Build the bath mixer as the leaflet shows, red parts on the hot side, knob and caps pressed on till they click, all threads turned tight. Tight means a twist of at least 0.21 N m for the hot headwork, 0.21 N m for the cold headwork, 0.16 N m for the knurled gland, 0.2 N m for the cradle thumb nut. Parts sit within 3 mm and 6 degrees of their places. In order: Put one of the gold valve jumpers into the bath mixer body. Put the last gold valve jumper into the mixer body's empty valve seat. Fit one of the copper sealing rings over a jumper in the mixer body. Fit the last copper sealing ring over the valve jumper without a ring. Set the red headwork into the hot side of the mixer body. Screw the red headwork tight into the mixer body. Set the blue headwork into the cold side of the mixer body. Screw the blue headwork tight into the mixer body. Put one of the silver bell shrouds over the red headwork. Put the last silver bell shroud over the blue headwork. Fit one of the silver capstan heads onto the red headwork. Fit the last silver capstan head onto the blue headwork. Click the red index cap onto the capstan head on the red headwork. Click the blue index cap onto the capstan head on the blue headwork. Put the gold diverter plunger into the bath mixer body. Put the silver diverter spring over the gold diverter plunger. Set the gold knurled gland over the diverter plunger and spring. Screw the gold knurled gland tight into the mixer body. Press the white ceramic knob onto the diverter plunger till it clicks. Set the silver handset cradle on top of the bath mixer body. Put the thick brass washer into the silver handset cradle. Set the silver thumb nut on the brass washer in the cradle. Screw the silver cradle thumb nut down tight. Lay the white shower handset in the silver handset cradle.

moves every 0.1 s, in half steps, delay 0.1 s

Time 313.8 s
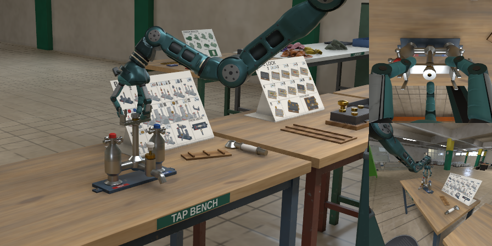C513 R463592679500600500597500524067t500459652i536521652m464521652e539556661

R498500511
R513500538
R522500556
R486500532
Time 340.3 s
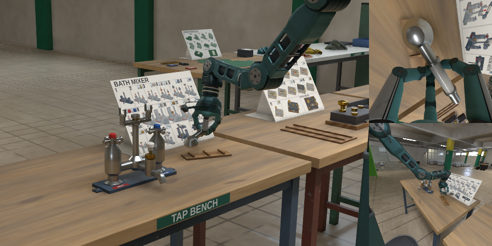C513 R523624746497592538518463591012t500493646i527516652m496502650e566562686

R465488485506462494500i464481478m530482471
R467488484506462494500i464481479m530482472
R467488484506462494500i464481479m530482472
R468486486506462494500i464481478m530482471
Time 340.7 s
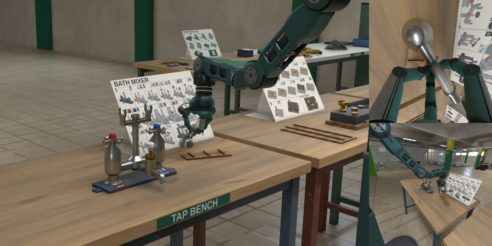C513 R515622743490591541490458590012t500493646i527516652m496502650e562561684

R468486486506462494500i464481478m530482471
R465484485506462494500i464481478m530482471
R467484484506462494500i464481478m530482471
R467484484506462494500i464481479m530481472
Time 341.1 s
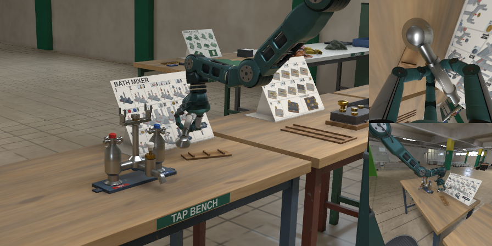C513 R508619740483589541464455582012t500493646i527516652m496502650e558559683

R468482486506462494500i464481479m530481472
R468482486504462494500i464481478m530481471
R468480486504462494500i464481478m530481471
R468480486506462494500i464481478m530481471
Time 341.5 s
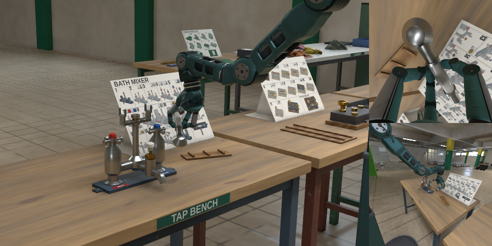C513 R501616737475589539441455567012t500493646i527516652m496502650e553558681

R467478484506462492500i464481478m530481471
R466476482506462492500i464481478m530481471
R466474482506462492500i464481478m530481471
R466476482506462492500i464481478m530481471
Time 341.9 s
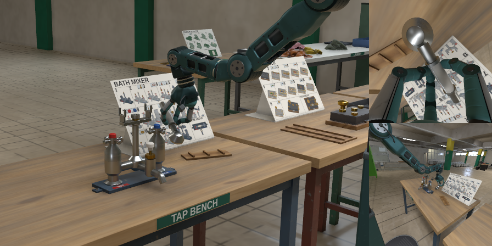C513 R494612734470589535422456545012t500493646i527516652m496502650e549555680

R466474482504462492500i464481478m530481471
R468472482504462492500i464481478m530481471
R467470480506462492500i464481478m530481471
R469470477506462492500i464481478m530481471
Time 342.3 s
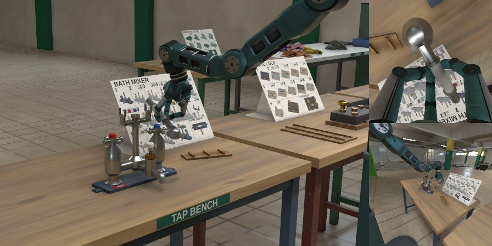C513 R486606730466590529411460520012t500493646i527516652m496502650e544552678

R468468475505462490500i464481478m530481471
R468466475503464490500i464481478m530481471
R469466471503464490500i464481478m530481471
R470466470504462488500i464481478m530481471
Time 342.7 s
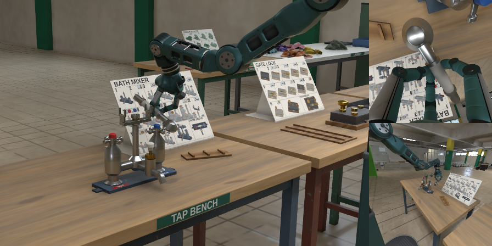C513 R480600724466591522406466494012t500493646i527516652m496502650e539548676

R470464468504462488500i464481478m530481471
R471464466502462489500i464481478m530481471
R472464463502462489500i464481478m530481471
R473464461502464489500i464481478m530481471
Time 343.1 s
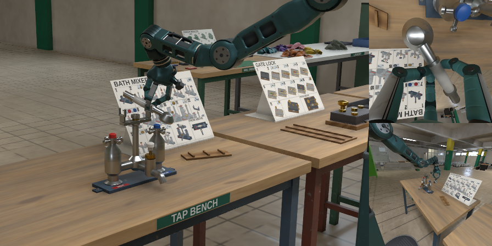C513 R473593717469594515409475467012t500493646i527516652m496502650e534544673

R475462460504464486500i464481478m530481471
R478464455504464486500i464481478m530481471
R477464453502464487500i464481478m530481471
R481466452502464487500i464481478m530481471
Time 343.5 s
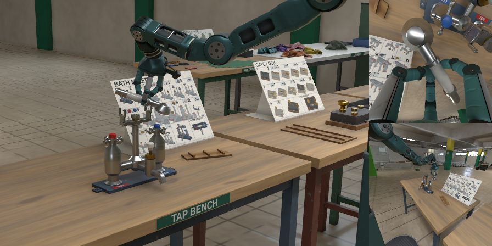C513 R468586708475596510419484443012t500493646i527516652m496502650e529540668

R483466451501462485500i464481478m530481471
R487470450501462485500i464481478m530481471
R488474449499464485500i464481478m530481471
R491480450499464485500i464481478m530481471
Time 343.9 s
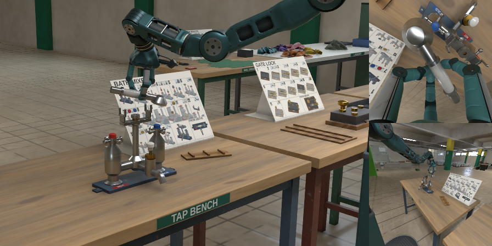C513 R465580698483598505436493423012t500493646i527516652m496502650e525537663

R495484451501464485500i464481478m530481471
R501494455500464483500i464481479m530481471
R504504458498466484500i464481479m530481471
R506512468497470486500i464481479m530481471
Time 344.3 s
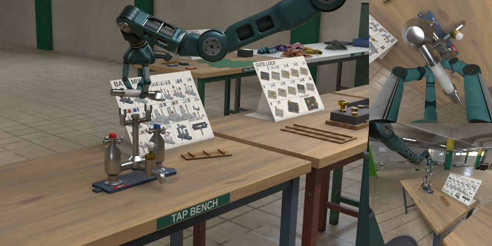C513 R465578688494600501458499409012t500493646i527516652m496502650e523536657

R508518480499474490500i464481479m530481471
R507512489500484494500i464481479m530481471
Ri464481479m530481471
R502498499i464481479m530481471
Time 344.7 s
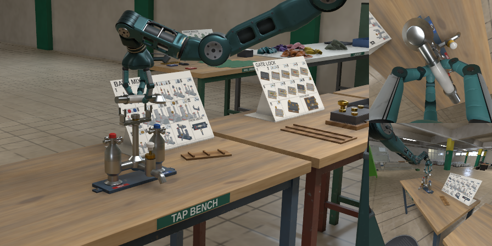C513 R466581684500600500472501404012t500493646i527516652m496502650e524539654

Ri464482479m530481471
Ri464482479m530481471
R498500501500500494500i464482479m530481471
R496502501500500489500i464482479m530481471
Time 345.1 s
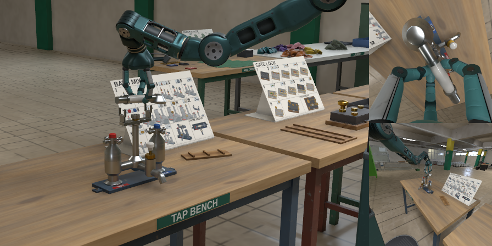C513 R466581684501600500472501404012t500493646i527516652m496502650e524539654

R494502502500500487500i464482479m530481471
R497504503500500487500i464482479m530481471
R501512502i464482479m530481471
R502520499i464482479m530481471
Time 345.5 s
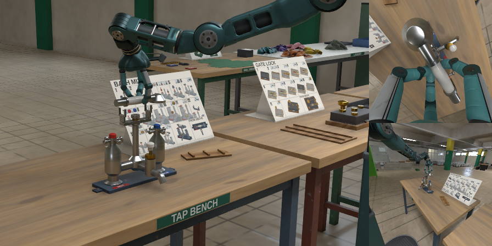C513 R466582684510600500472503404012t500493646i527516652m496502650e520531654

R502526499i464482479m530481471
R502524499i464482479m530481471
R500516500i464482479m530481471
Ri464482479m530481471
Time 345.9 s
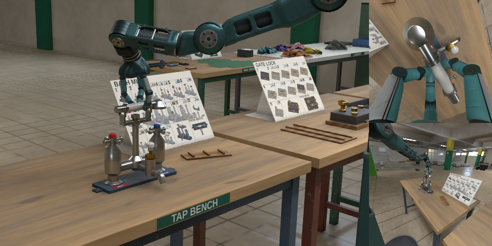C513 R466587684510600500472503404012t500493646i527516652m496502650e520531654

Ri464482479m530481471
Ri463482479m529481471
Ri464482479m529481471
R498502501501496497500i464482479m530481471
R498504501502494495500i463482478m530481470
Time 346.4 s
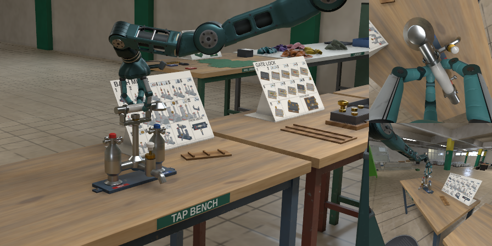C513 R466588684510600500472503404012t500493646i527516652m496502650e520531654

Ri463482479m529481471
R500500500i463482479m529481471
Ri463482479m529481471
Ri463482478m529481471
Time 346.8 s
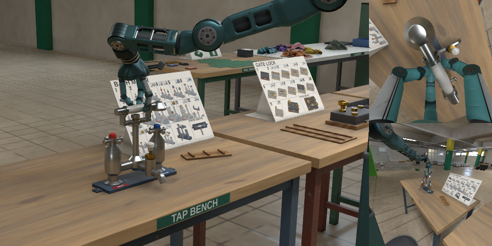C513 R466588684512599502474505403012t500493646i527516652m496502650e519529654

Rt500513492i466483481m527482474
Rt500507496i473487487m521485482
Rt500503498i478491491m516488487
Rt500501500i482493494m513490490
R498500501t500499501i485494495m510491492
R495500504t500499501i487493495m509495494
R494502506t500498501i489493496m508496496
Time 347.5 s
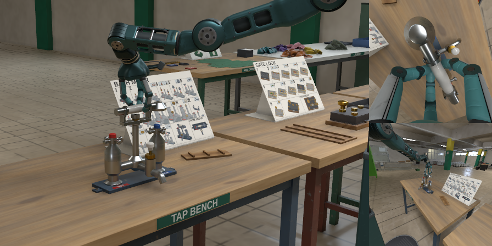C513 R466588684512599502474505403014t500491648i528516652m496502650e519528654

Ri489494496m506496496
R496502506t500498501i490494497m506497497
Rm505497497
Ri490494497m504498497
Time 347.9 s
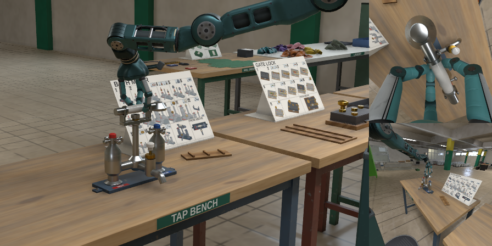C513 R465588684512599502475505403016t500489649i530517652m497502650e518525654

Rt500499501m504498498
Rt500498501i491495498m502499499
Rt500493502i494497499m495503501
Rt500483503i500500499m481511503
Rt500476502i504502500m470517503
Rt500480501i504502500m473516502
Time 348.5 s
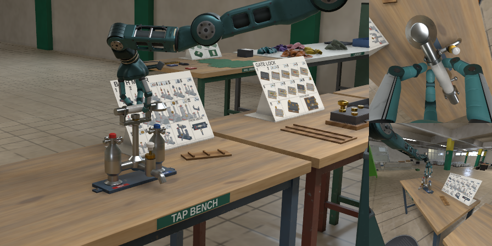C513 R465588684512599501475504403026t500480652i531518653m493504651e518525654

Rt500488500i503502500
hold
hold
hold
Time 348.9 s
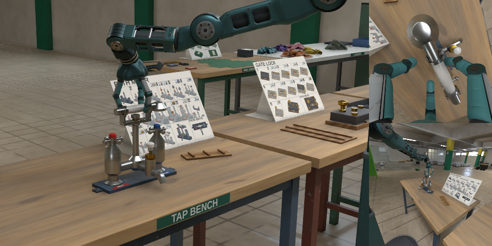C513 R465589685512599502475505403062t500461653i535520653m467519653e518525655

hold
hold
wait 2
R500502500
hold
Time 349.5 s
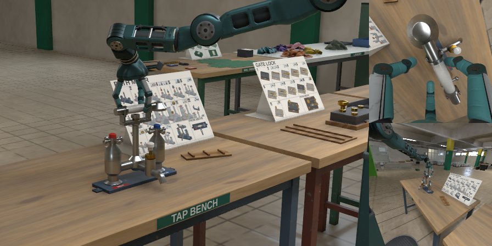C513 R465589685512599502475505403064t500460653i535520653m466520653e518525655

hold
R500486500t500498500i501500500m498501500
R500474500t500493500i506503500m493504500
R500462500t500487500i510506500m489506500
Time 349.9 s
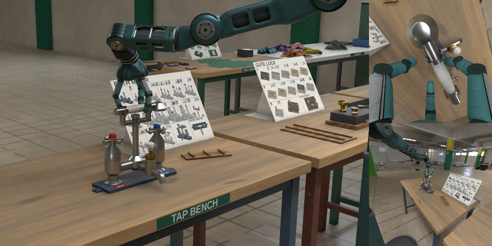C513 R465588685512599502475505403064t500460653i535520653m466520653e518525655

R503460501501500502500t500484500i514508500m485508500
R505466507503500508500t500482500i516509500m484509500
R510476516505500513500t500482500i517510500m483510500
R517476524507500519500t500486499i513508499m487507499
